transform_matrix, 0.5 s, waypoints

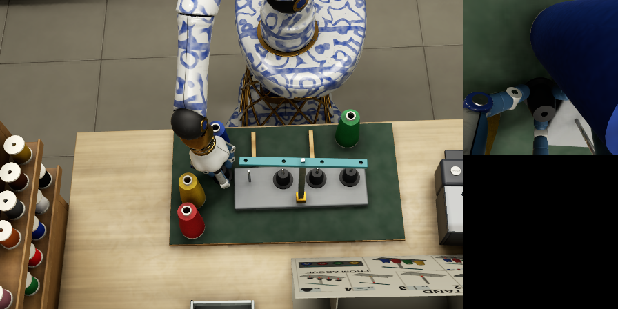R 456 -176 934, 3 18 -98, 17 97 18, 31, tips 0 -24 147, 21 11 147, -20 11 147. Base. Camera 1106 -53 2401, -43 -6 -90, 1 100 -7
matrix: -0.985 0.170 0.026 0.456 0.172 0.969 0.178 -0.176 0.005 0.179 -0.984 0.934; gripper: 0.031; thumb: 0.000 -0.024 0.147; index: 0.021 0.011 0.147; middle: -0.020 0.011 0.147
base: 0.000 0.000 0.000

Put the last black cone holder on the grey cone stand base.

matrix: -0.982 0.187 0.029 0.456 0.190 0.966 0.177 -0.174 0.005 0.179 -0.984 0.946; gripper: 0.013; thumb: 0.000 -0.014 0.143; index: 0.009 0.005 0.141; middle: -0.007 0.003 0.140
